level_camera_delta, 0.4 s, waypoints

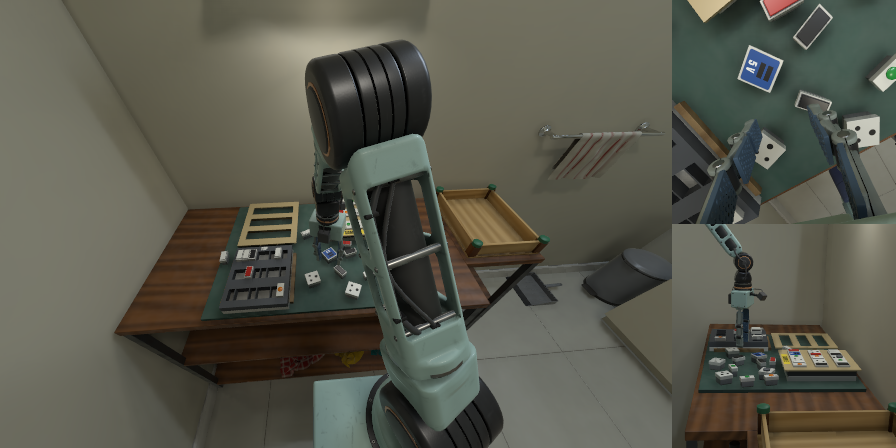R -23 605 460, 0 100 1, 97 0 -24, 57. Base. Camera 709, 0 70 71, 100 0 0

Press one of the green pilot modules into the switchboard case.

R610505480499439500500 B500500500
